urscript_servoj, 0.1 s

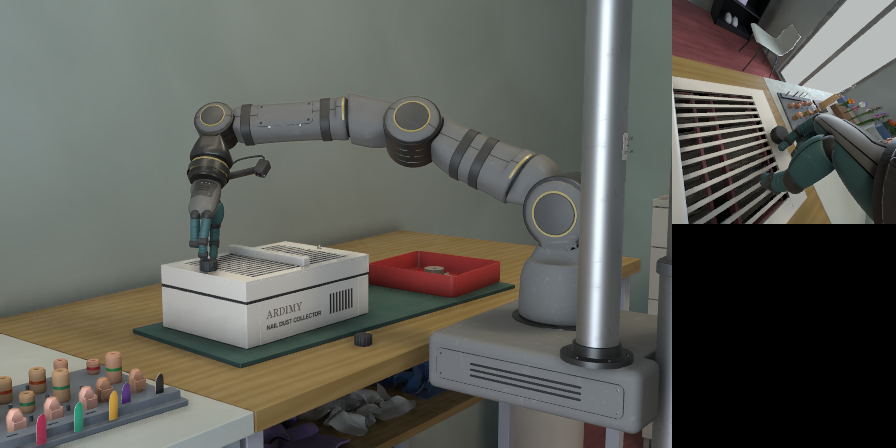R joints -6 61 43 42 0 84 -89, 504 290 124, 0 0 -100, -49 87 0, 23, tips 12 12 104, 14 59 105, 5 36 62. Torso joints 457. Base. Camera -518 1225 385, 63 -76 -15, -77 -63 -1
servoj([-0.1021, 1.0572, 0.7563, 0.7411, 0.0085, 1.4742, -1.5478])
rq_move(181)
set_thumb([0.012, 0.012, 0.104])
set_index([0.014, 0.059, 0.105])
set_middle([0.005, 0.036, 0.062])
set_torso([0.457])
set_base([0.000, 0.000, 0.0000])

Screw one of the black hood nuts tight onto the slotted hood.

servoj([-0.0714, 1.0344, 0.7609, 0.7937, 0.0145, 1.4587, -1.5585])
rq_move(173)
set_thumb([0.013, 0.012, 0.104])
set_index([0.014, 0.065, 0.106])
set_base([0.000, 0.000, 0.0003])
